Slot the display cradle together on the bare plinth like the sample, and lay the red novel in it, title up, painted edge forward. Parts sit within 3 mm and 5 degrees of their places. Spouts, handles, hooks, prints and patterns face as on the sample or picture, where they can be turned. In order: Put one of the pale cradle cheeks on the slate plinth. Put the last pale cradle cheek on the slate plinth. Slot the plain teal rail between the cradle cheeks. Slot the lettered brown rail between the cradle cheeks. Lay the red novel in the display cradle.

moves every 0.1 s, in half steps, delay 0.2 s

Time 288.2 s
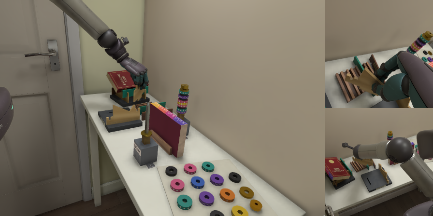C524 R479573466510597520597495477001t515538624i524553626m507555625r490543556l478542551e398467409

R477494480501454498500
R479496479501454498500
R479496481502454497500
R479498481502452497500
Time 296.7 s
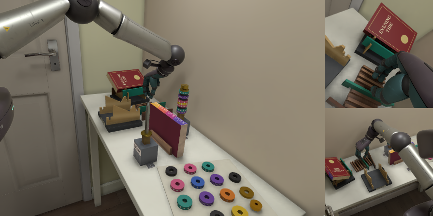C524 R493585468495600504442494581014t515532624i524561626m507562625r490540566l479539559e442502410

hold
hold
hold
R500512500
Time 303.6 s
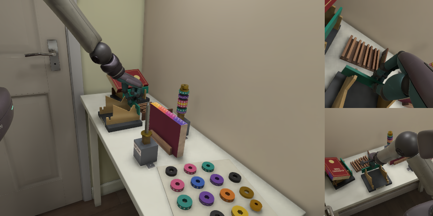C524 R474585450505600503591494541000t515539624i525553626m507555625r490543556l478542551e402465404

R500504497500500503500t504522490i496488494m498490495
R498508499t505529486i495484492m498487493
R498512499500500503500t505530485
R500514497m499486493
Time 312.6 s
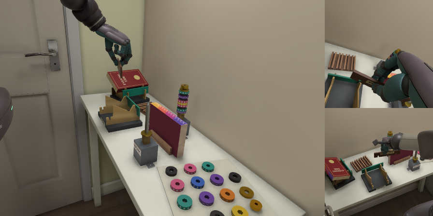C524 R460543432500599517596495528001t515539623i523554625m507555624r490543556l478541551e384446358

R445602529497474508500
R460600523498482506500
R471592515499490504500
R478586509499494504500
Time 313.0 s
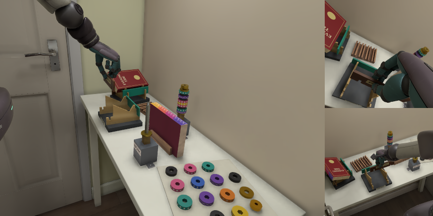C524 R450560438493599513590501544001t515539623i523554625m507555624r490543556l478541551e390447368

R484584505500496503500t503516494i498491496l500501500
R490582503
R494568501
R500550500
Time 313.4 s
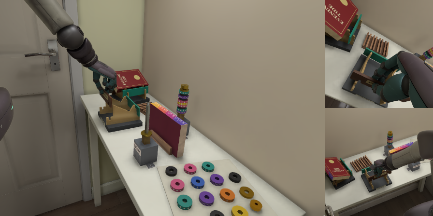C524 R446576440490599513588503547001t515539623i523554625m507555624r490543556l478542551e387453388

R502530497
R501514496
R500504497
hold
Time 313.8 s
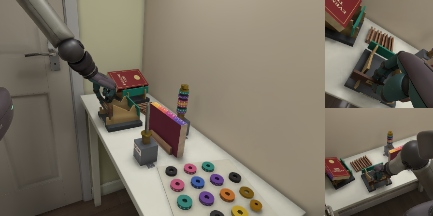C524 R447583440490599513588502547001t515539623i523554625m507555624r490543556l478542551e383459400

hold
R500508497502500494500
R500512497504500491500
R498510499503500490500
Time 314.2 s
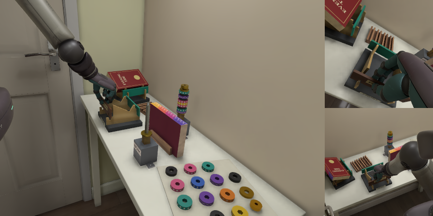C524 R447584440491599514588502547001t515539623i523554625m507555624r490543556l478542551e382460401

hold
R501500498502500497500
hold
hold
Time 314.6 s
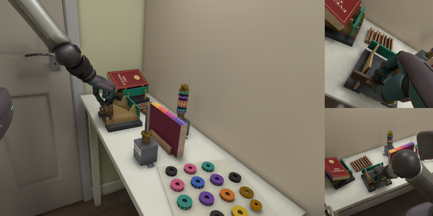C524 R447585440496599515588497547001t515539623i523554625m507555624r490543556l478542551e376464407

hold
R500504497500502500500
R500510497
R500516497e493518522
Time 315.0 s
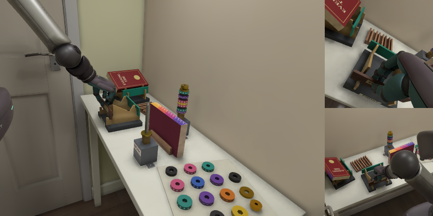C524 R447585440496599515588497547001t515539623i523554625m507555624r490543556l478542551e376464408

R498518499e493520525
R498518499e495522524
R498516499e497518520
R500512497e496514515
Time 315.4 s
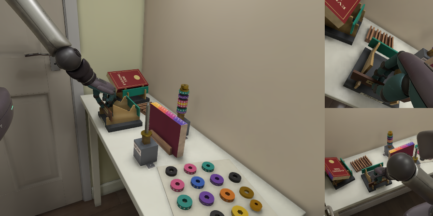C524 R447588440496599515589497546001t515539623i523554625m507554624r490543556l478542551e375467411

Re498508509
hold
hold
hold
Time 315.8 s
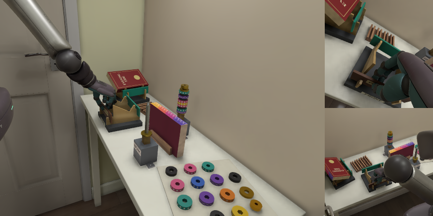C524 R447590440496599515589497546001t515539624i523554625m507554624r490543556l478542551e375469413

R500504497502500504500t503519492i498489496m498491496
R500510497504498505500t504526488i497486494m498488494
R500516497t504527488m499487494
R500516497i497485493
R498512499
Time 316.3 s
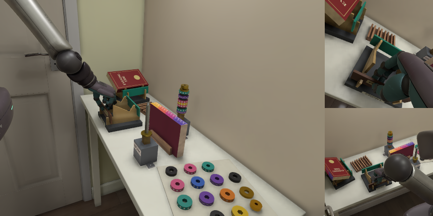C524 R447591440494598516588498547000t515539623i523554625m505554624r490543556l478542551e377469414

Rt504526487m498487493
hold
hold
R498502499t502514495i499492497m498493497
R497498498t500500501i500501500m499500500
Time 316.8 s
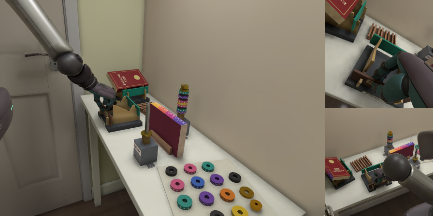C524 R447592440494598517588498547000t515539623i523554625m508554624r490543556l478542551e377470415

R497496498t500498500i500502500m500502500
Rt500497500i500504500m501504500
R498498499t500496500i500504500m501504500
Rt500497500i499503500
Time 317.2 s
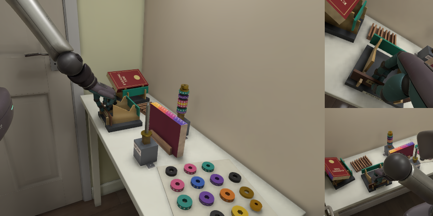C524 R447591440493598517588498547005t515537624i523557625m508557625r490543556l478542551e377469414

Ri500503500m499503500r500499502l500499501
R500496497t500499500m498502500r500500504l501498505
R500480497r500499504l500499503
R501462496t500499500r500497504l501498505e498468463
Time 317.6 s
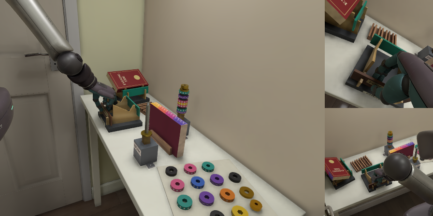C524 R447591440493598517588498547012t515534624i523561625m508561625r490543558l478541553e377469414

R504446495r500497504e501454443
R509438492497500498500t500492500i500507500m499507500r500498504l501499504e508446426
R526432479490500493500t500484500i500515500m499515500r500500502l500500502
R545432464481500488500r500500502l500500502
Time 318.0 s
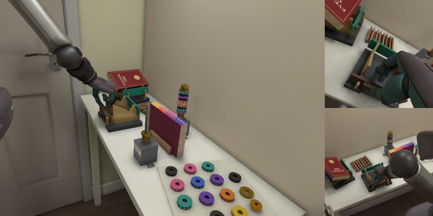C524 R447584440494598516588498547016t515531624i523563625m507563625r490539563l479539558e378462405

R567436448472500484500t500492500
R584442438464502481500r500501502
R595450434460502480500
R601458433459502479500
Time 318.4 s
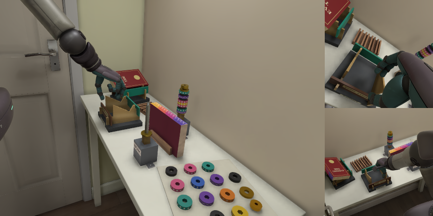C524 R458573431502600501588498547043t515518624i523576625m506576625r490540566l479539560e386453388

R602466435457502480500
R604472436456502482500
R607478438454502485500
R610484441454502488500
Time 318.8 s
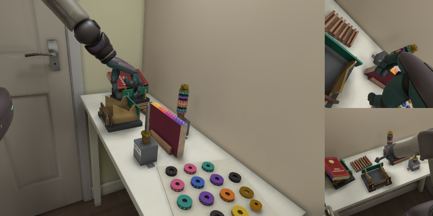C524 R476566419513596476589499546043t515518624i523576625m506576625r490540566l479539560e394452383

R611488446457502490500
R607494451462502491500
R593502463472500494500
R578508474481500496500
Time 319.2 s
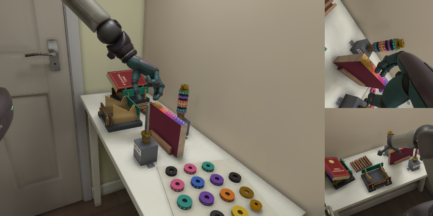C524 R496563408518585451589506544043t515518624i523576625m506576625r490540566l479539560e404457390

R554516485
R533522493496500499500
R515518496
hold
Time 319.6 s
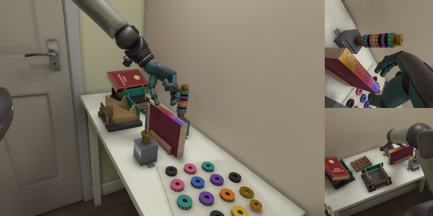C524 R507566405519580443590509544043t515518624i523576625m506576625r490540566l479539560e411462395

hold
hold
R500514500
R502528501
R502538501
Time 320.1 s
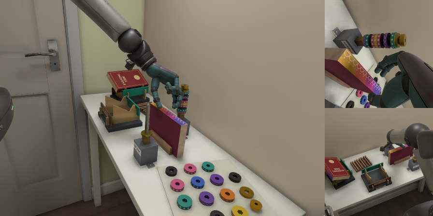C524 R508567405519580443590509544043t515518624i523576625m506576625r490540566l479539560e413463396

R500540500
R500538497
R500536497t500505500i500495500m500496500
R500528497
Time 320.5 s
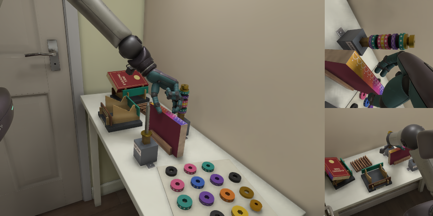C524 R508574405519580443590509544043t515518624i523576625m506576625r490540566l479539560e414467401

R500520497i500495500m500496500
R498512496t500503500i500495500m500496500
Ri500495500m500496500
Rt500503500i500495500m500496500
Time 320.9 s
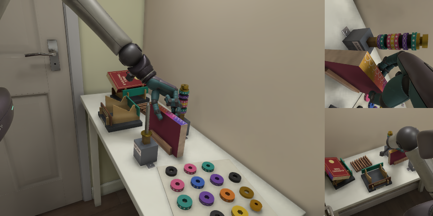C524 R509579405519580443590509544034t515522624i523570625m506572625r490540566l479539560e415470404

Ri500495500m500496500
Rt500503500i501500500m500496500
R500496497t500503501i500501500m500496501
R500482497t500499500m500496500
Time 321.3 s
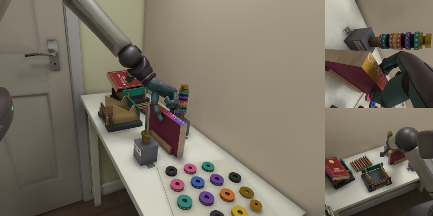C524 R508579405519580443590509544026t515525624i524565626m506566625r490540566l479539560e415470404

R500466497t501511497i499493498m500495497r500500498l500500499
R498448499t502524492i498486496m500490495r500500497l501500497
R493436500t503534486i498482494m499485492r500500497
R478422506504500495500t502532487i498483494m499485493r500500497l501501497
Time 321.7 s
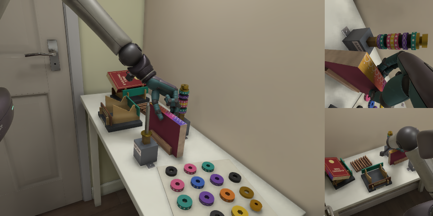C524 R508576405519580443589509544023t516527624i523564625m506564625r490541565l478539559e414467401

R458414513508502493500i498482493m499484493r500500497
R433414522512502487500r500500497l500500498
R413422529514502481500m500484493r500500497l500500498
R398434535518502476500e402458461
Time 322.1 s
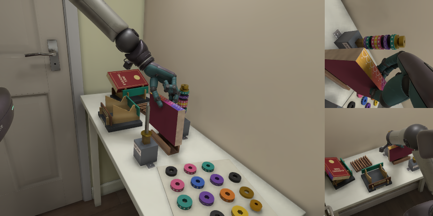C524 R504563407521581446590505543020t516528624i524564625m505564625r490540561l479540556e405459394

R391446538521502473500i497482494r500501497l500501498e408466456
R390460539521502469500
R391472541523502467500
R396484541522502464500r499501498l500501498
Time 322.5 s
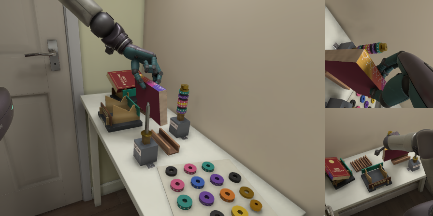C524 R487552414533583454590487542020t516528624i524563625m506564625r490541558l479540553e388452386

R401494541523500463500
R409504537523500463500
R417512537523500463500
R426520534523500463500
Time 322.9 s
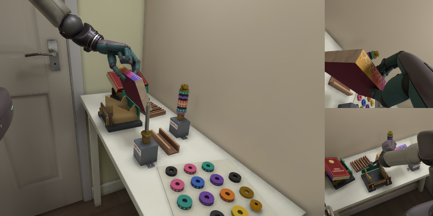C524 R470549422551578465584462539020t515528624i524563625m506564625r490542556l478541551e379452385

R432526534522500461500
R441534531522502461500
R447540530520502460500
R455548529519502462500
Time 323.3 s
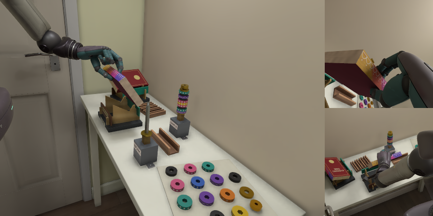C524 R457552430569568475572439532020t515528624i524563625m506564625r490542556l478541551e370459399

R462552524518502463500
R474552518516500469500
R483548512512500474500t505532487r500501500
R492540507508500483500
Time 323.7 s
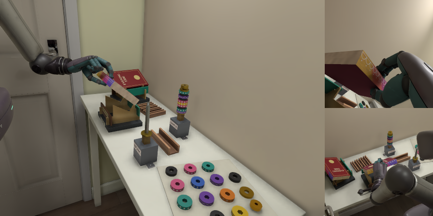C524 R450560435583553481556421524020t514528624i524563625m506564625r490542556l478541551e360476417

R496530502
R498518499
hold
hold
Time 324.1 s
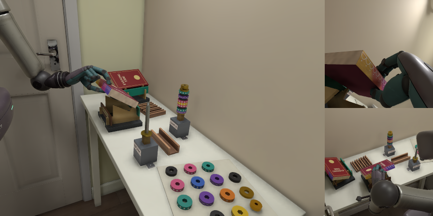C524 R449567437587546483548415520020t514528624i524563625m506564625r490543556l478541551e358486424

hold
R496504495504500498500
R492512494508500499500
R490520493510500497500t506532487
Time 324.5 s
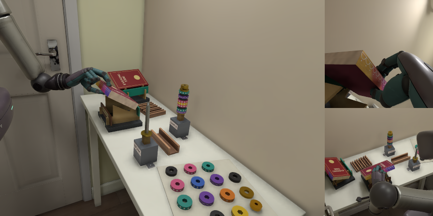C524 R449568437587546483548415520020t514528624i524563625m506564625r490543556l478541551e358487425

R492524494508500499500
R494522495506500499500
R497516498
hold
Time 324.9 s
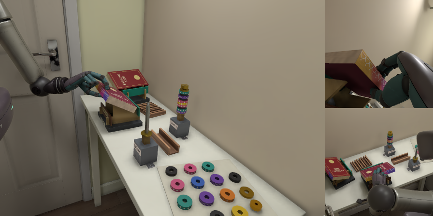C524 R447572436588546485548414516020t515528624i524563625m506564625r490543556l478541551e357491427

R500502497
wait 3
R501500498t504525491i497486495m499488494
Rt501509498i499495499m500496499
Rt500499500i500501500m500501500
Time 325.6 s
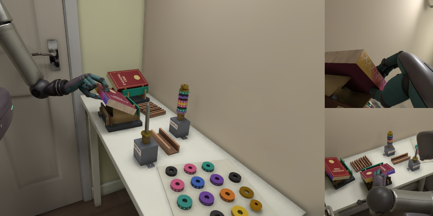C524 R447573436588546486548414515021t515528624i524563625m506564625r490543556l478541551e357492427

Rt500497500i501503500m500503500
Rt501496500i500505500m500505500
Rt501489500i500513500m500512500r500500503l500500503
Rt500491500i500510500m500509500r500499504l500499503
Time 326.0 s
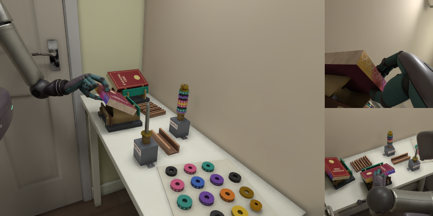C524 R447573436588546486548413515028t515525624i524566626m506568625r490543556l478541551e357492427

Rt500495501m500505500r500498507l501498506
Rl500499503
Rt500501500i499500500r500501503l500500503
R498498499r500500502l500500502
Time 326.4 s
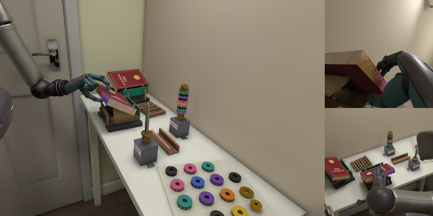C524 R447573436588546486548413515045t515516625i524576626m506577625r490541563l478540556e357492427

R494496498r500500502
R487492498
R476488499r500499501l501500501
R466482499500500503500
R456476502499500504500
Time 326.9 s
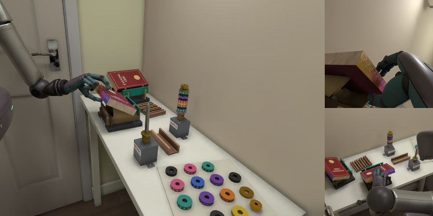C524 R446573436588546486548413515044t515517624i523576626m506577625r490541565l478540558e356491426

R452474501497500508500l500499501
R449474501493500510500
R452476501492500511500
R463480502494500508500
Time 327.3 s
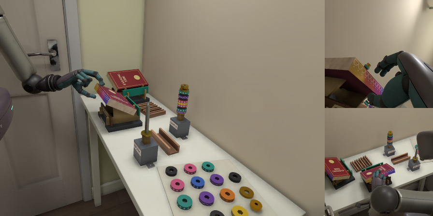C524 R438569437586548485550415516044t515517624i523576626m506577625r490540566l479539560e353484421

R476484499498500506500
hold
R494496498499500502500
hold
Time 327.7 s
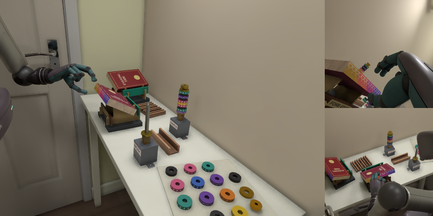C524 R432566437584552484554418519044t515517624i523576626m506577625r490540566l478539560e353478416

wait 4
R502500497
R504500498
hold
hold
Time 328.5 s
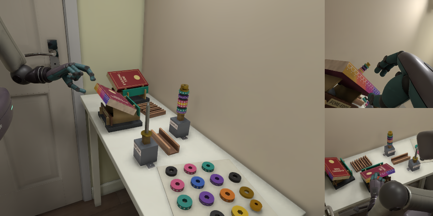C524 R432566437584552483555419520044t515517624i523576626m506577625r490540566l478539560e353478416

hold
hold
hold
hold
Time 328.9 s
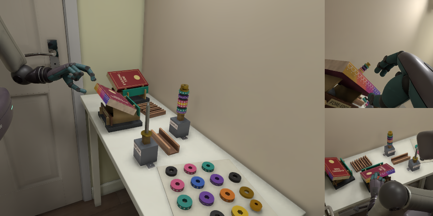C524 R432566437584552483555419520044t515517624i523576626m506577625r490540566l478539560e353478416

hold
hold
hold
hold
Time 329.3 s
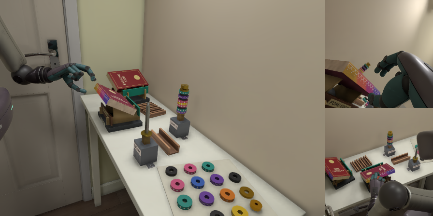C524 R432566437584552483555419520044t515517624i523576626m506577625r490540566l478539560e353478416

hold
hold
hold
hold
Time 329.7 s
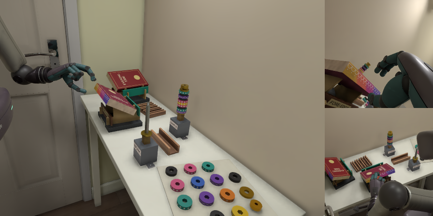C524 R432566437584552483555419520044t515517624i523576626m506577625r490540566l478539560e353478416

done
